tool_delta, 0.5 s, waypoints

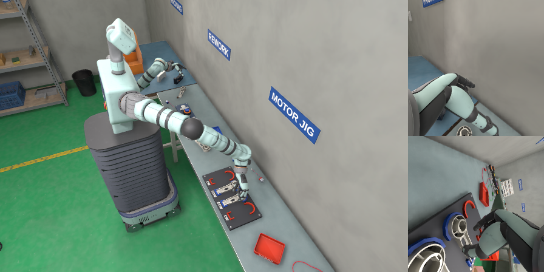R 157 1032 651, -38 91 -18, 40 -1 -92, 23, tips 13 15 104, 13 64 105, 6 36 62. L -142 919 1593, 79 61 -9, -11 0 -99, 60, tips 13 11 103, 13 -88 104, 5 -37 63. Base. Camera 1080, 0 70 71, 100 0 0

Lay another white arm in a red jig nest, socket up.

R456501404500500500500t500500500i500499500m500500500 L500500500500500500501t500500500i500499500m500500500 B500500500
